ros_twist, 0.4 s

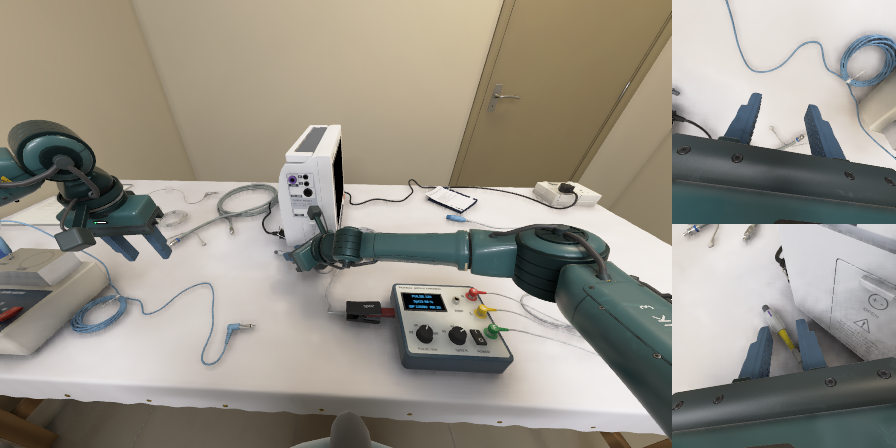R 570 137 19, 49 68 -55, 81 -59 0, 28. L 431 375 132, 20 4 -98, -16 99 0, 50. Base. Camera 118 4 424, 82 4 -57, 5 -100 0

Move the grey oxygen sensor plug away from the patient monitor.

right_twist: {linear: {x: 0.000, y: 0.002, z: -0.024}, angular: {x: 0.00, y: 0.00, z: 0.00}}
right_gripper: {position: 0.028}
left_twist: {linear: {x: 0.000, y: 0.000, z: 0.000}, angular: {x: 0.00, y: 0.00, z: 0.00}}
left_gripper: {position: 0.050}
cmd_vel: {linear: {x: 0.000, y: 0.000}, angular: {z: 0.000}}
